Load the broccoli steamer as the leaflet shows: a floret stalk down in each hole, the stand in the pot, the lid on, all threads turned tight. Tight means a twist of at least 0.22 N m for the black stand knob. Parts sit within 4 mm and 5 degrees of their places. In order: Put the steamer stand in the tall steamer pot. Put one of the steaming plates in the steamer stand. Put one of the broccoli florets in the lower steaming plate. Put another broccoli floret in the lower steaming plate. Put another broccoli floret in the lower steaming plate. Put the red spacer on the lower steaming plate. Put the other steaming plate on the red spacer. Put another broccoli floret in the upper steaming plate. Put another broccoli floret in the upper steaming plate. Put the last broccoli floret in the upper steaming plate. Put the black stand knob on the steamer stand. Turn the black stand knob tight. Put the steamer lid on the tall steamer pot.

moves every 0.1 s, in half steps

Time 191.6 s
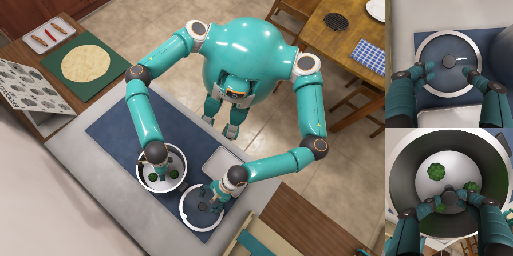C566 R479713299499600503497497600027t500478645i512522646m488522646e458658369 L527735267465588469433500575051t500534645i512467647m488467647e618676309

R498502500498618498500
R498502500500620498500
R498502500500620498500
R498502500500620500500
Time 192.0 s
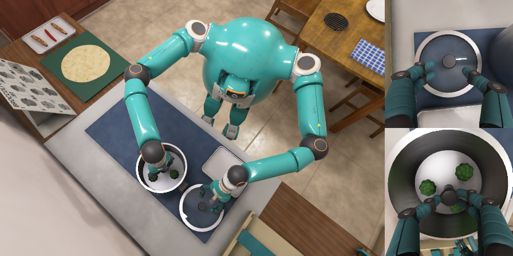C566 R478713299503600503575496566027t500478645i512522646m488522646e457658369 L527735267465588469433500575051t500534645i512467647m488467647e618676309

R500502502500620500500
R500502502500620500500
R500502502498620500500e491488509
R500500502500618500500
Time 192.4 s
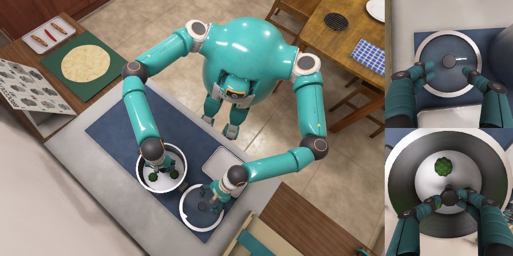C566 R478713300503600499599497483027t500478645i512522646m488522646e455657371 L527734267465588469433500575051t500534645i512467647m488467647e618676309

R500502502500606500500
R500502500500586498500
R500500500500550500500
R500500500500518500500
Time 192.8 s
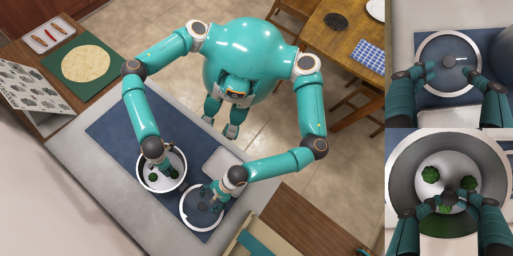C566 R478713300503600498578497437027t500478645i512522646m488522646e454656372 L527735267465588469433500575051t500534645i512467647m488467647e618676309

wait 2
Rt500512496i500490497m500490497
Rt500499500i500499500m500499500
Rt500499500i500501500m500501500
R500500500500494500500t500498500i500503500m500503500
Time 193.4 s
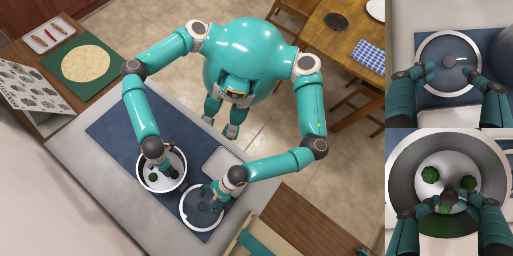C566 R478713300503600498578497437031t500475645i512523647m488523647e454656372 L527734267465588469433500575051t500534645i512467647m488467647e618676309

R498500500500466500500t500497500i500504500m500504500
R498500498500430500500t500495500i500506500m500506500
R500500498500402502500t500495500m500505500
R502500498500388502500
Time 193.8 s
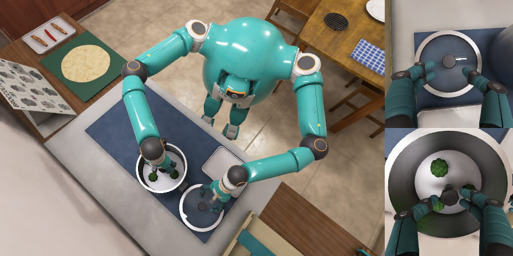C566 R478713300503600500599497488041t500470645i512529647m488529647e455657372 L527735267465588469433500575051t500534645i512467647m488467647e618676309

R502500498500382502500i500501500
R500500496500380502500
R500500498500378502500
R502500498500380502500
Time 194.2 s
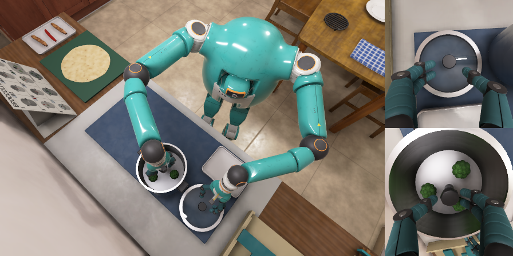C566 R478713299502600502572497570043t500469645i512529647m488529647e456658370 L527734267465588469433500575051t500534645i512467647m488467647e618676309

R504500498500380500500
R504500500502380500500
R502500500500380502500
R502500500500380502500
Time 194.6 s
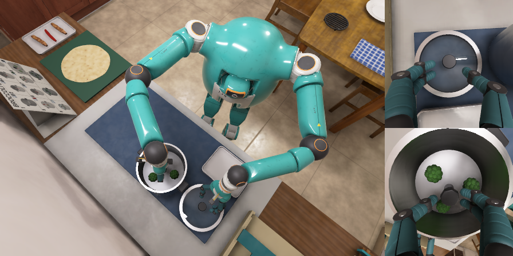C566 R479713299500600503491497600043t500469645i512529647m488530647e458658369 L527734267465588469433500575051t500534645i512467647m488467647e618676309

R502500502500380502500
R502500502500378500500
R500500502500380500500
R500502502500380502500
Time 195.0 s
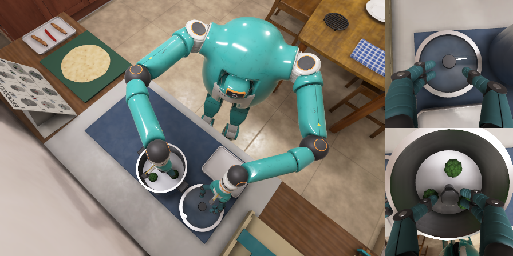C566 R479713300497600502417497555043t500469645i512529647m488530647e457659369 L527734267465588469433500575051t500534645i512467647m488467647e618676309

R500500502500380502500
R500500502500380500500
R500500502500378500500
R500500502500378502500
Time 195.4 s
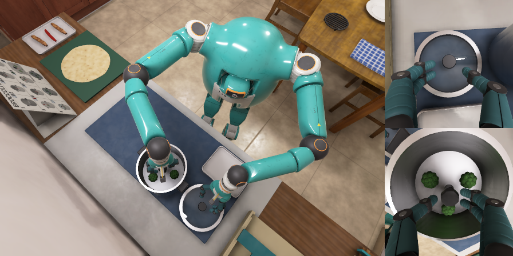C566 R479713300497600499405497469043t500469645i512529647m488530647e456659371 L527735267465588469433500575051t500534645i512467647m488467647e618676309

R498500502500380502500
R498500502500380502500
R498500502502380500500
R498500500502382500500t500504500i500496500m500496500
